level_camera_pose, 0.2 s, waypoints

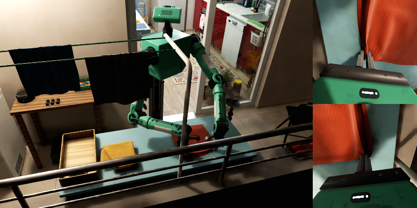R 180 1184 1090, -1 100 0, 25 0 -97, 1. L 413 1199 1162, -2 100 9, -24 -10 96, 8. Base. Camera 2013, 0 58 82, 100 -1 0
R545796523499600500525500403001 L603800541498600509476490596008 B500500500

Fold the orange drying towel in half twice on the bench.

R545796523499600500525500403000 L603800541498600510476490596007
